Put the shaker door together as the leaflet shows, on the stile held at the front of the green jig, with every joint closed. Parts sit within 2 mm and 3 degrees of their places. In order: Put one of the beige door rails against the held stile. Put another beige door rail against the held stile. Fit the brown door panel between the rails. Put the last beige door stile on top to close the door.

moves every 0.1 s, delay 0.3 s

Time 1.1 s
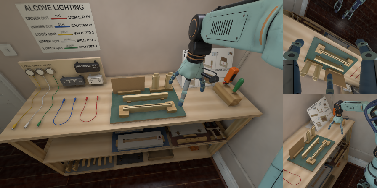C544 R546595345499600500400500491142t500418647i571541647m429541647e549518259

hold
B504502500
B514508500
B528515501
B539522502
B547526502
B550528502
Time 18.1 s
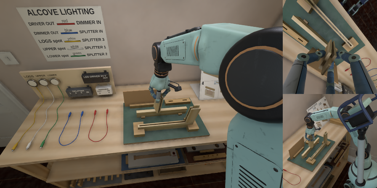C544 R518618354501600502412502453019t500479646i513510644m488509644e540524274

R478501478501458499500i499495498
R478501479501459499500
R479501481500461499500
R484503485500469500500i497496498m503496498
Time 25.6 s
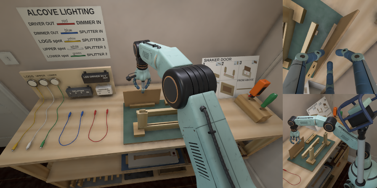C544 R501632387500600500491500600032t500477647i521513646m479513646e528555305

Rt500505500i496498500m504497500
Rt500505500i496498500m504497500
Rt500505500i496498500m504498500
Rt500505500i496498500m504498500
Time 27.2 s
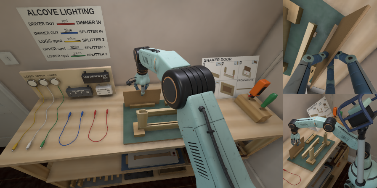C544 R500636387499600500491500600003t500488647i508505645m495505646e528556306

R501474499
R503463497i487492492m512490491
R508457491
R515456484
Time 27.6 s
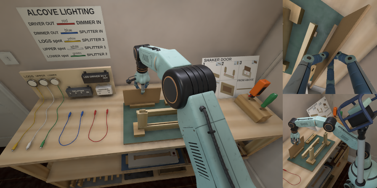C544 R500630386499600500491500600002t500489647i508505645m496505645e528554305

R521460477499500500500
R525464473498500499500
R526466471498500499500
R526467471498500500500
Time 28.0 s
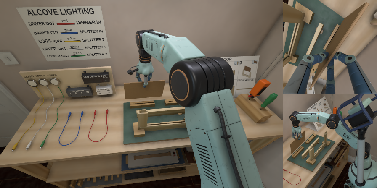C544 R506612380499600500491500600002t500489647i507505645m496505645e532543297

R526466471498500500500
R526467471498500499500
R526469469498500499500
R526473467498500500500
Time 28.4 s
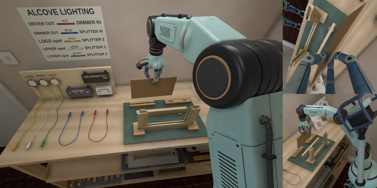C544 R517597367499600498491502600002t500489647i507505645m496505645e539531284

R524480463498500500500
R521487461i488492492m511490492
R515496468499500499500
R510502477
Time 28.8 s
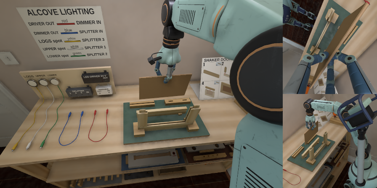C544 R528586352499600496491504600002t500489647i507505645m496505645e544522269

R505506488
R502507495
R501505499
hold
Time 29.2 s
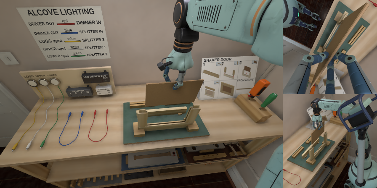C544 R533586342500600496491504599002t500489647i507505645m496505645e547517259

hold
hold
hold
R500500501499501500500
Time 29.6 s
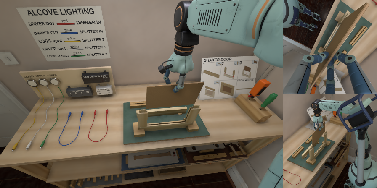C544 R533587342500600495491505599002t500489647i507505645m496505645e547517258

R500501502
R500503502499501499500
R500504501499501499500
R500504500
R501505500
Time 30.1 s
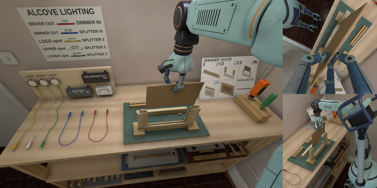C544 R533588342500600494492506600002t500489647i507505645m496505645e546518260

R501505500
R500505500
R500504500t500515492m510490493
R500504500
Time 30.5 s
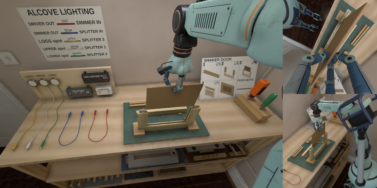C544 R534590342501600494493506600002t500489647i507505645m496505645e546518260

R500505500
R500505500
R500504500
R500504500
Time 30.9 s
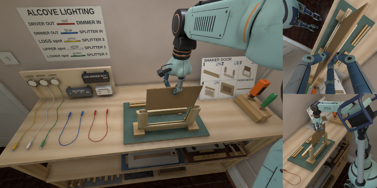C544 R534592342501600494493506600002t500489647i507505645m496505646e546518261

R500505500
R500505500
R500505500
R500504500
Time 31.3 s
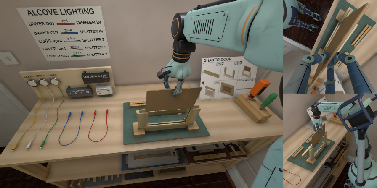C544 R534595342501600494493506600002t500489647i507505645m496505646e546518261

R500503500
hold
hold
hold
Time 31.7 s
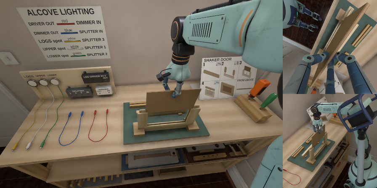C544 R534597342501600494493506600002t500489647i507505645m496505646e546518261

R500505500
R500512500
R500521500
R500528500
R500532500
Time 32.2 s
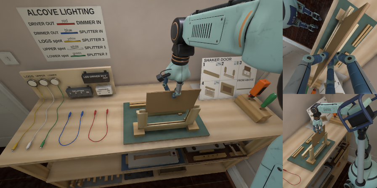C544 R534598342501600494493506600002t500489647i507505645m496505646e546519262

R500532500
R500532500
R500531500
R500526500
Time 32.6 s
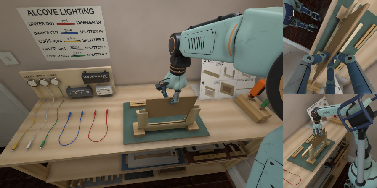C544 R534611342501600494493507600002t500489647i507505645m496505646e546520265

R500519500
R500513500
R500509500
R500507499
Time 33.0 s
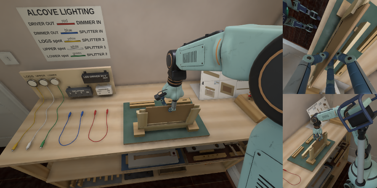C544 R534624342501600493493507600002t500489647i507505645m496505646e545522270

R500505499
hold
hold
hold
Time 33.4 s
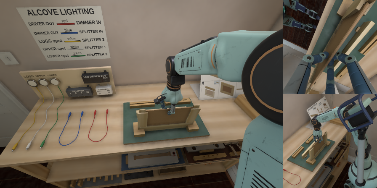C544 R534627342501600494493506600002t500489647i507505645m496505646e545522271

Rt500516491m509490493
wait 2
R500502500t500508496i494496496m505495497
R500503500t500499500i500499500m501500500
Rt500498500i502501500m498501500
Rt500496500i503502500m496502500
R500500501t500490499i509505500m488506500
R500498500t500478499i520511501m475512500
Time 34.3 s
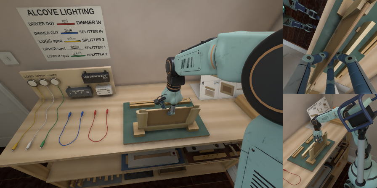C544 R534628342501600494493506600005t500487647i509506645m495506646e545522271

R500492500t500481500i519510502
R500485500m485507500
R500474501
R499465504i503501500
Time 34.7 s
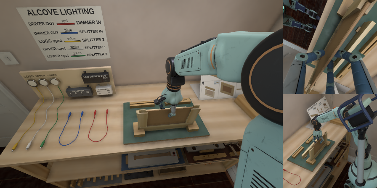C544 R534627342501600494493506600043t500468646i524515646m475515646e545522270

R498469514501500501500m499500501
R497479526502499501500
R496492539502499500500
R496503547503499500500
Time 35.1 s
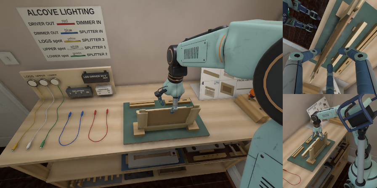C544 R533614345500600495493505600055t500464647i530517647m469518646e545521268

R496519542
R497533531502500501500
R498544517502500501500
R500550507502500500500
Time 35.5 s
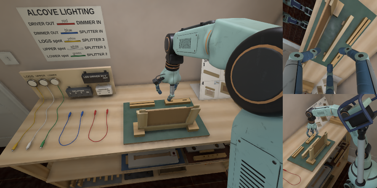C544 R532615363500600497491503600055t500464647i531517647m469518647e544528281

R500550502
R500545500
R500533499
R500520499
